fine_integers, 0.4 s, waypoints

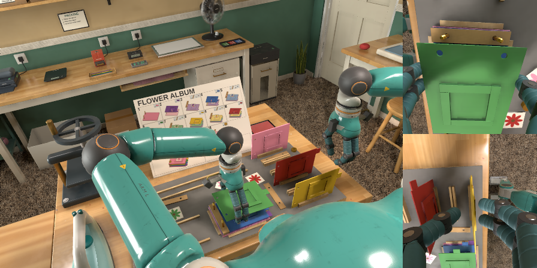R 318 -275 1064, 1 1 -100, -100 1 -1, 22, tips 0 -20 146, 12 19 146, -12 19 146. L 373 34 958, 0 0 -100, 100 -1 0, 111, tips 0 66 146, 12 -62 147, -12 -63 148. Base. Camera -157 262 1638, 78 -23 -59, -35 -93 -10
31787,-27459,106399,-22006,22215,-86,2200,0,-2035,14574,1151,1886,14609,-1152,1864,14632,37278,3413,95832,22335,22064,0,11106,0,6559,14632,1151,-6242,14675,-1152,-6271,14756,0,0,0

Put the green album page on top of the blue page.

31805,-27481,106396,-22001,22236,-59,2186,0,-2032,14580,1151,1895,14603,-1152,1838,14627,37243,4383,95479,22124,21840,-298,9626,0,5725,14795,1152,-5490,14811,-1151,-5701,14863,-11,23,-1
